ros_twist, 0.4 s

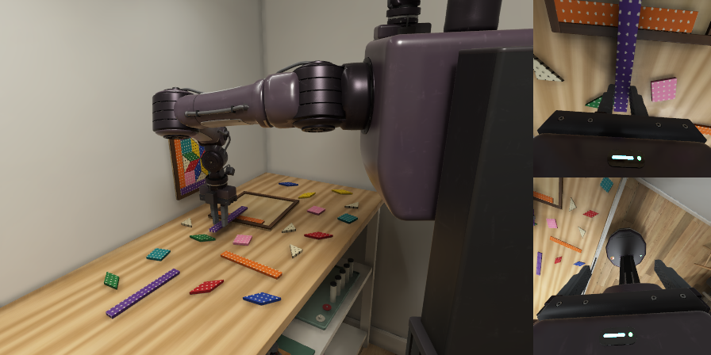R 306 27 471, 0 0 -100, 0 -100 0, 110. L 433 503 47, -1 0 -100, -41 -91 0, 24. Base. Camera -515 275 528, 94 7 -33, 7 -100 -4

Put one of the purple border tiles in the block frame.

right_twist: {linear: {x: 0.000, y: 0.000, z: 0.000}, angular: {x: 0.00, y: 0.00, z: 0.00}}
right_gripper: {position: 0.110}
left_twist: {linear: {x: 0.118, y: -0.220, z: 0.000}, angular: {x: -0.01, y: -0.01, z: 0.02}}
left_gripper: {position: 0.000}
cmd_vel: {linear: {x: 0.000, y: 0.000}, angular: {z: 0.000}}
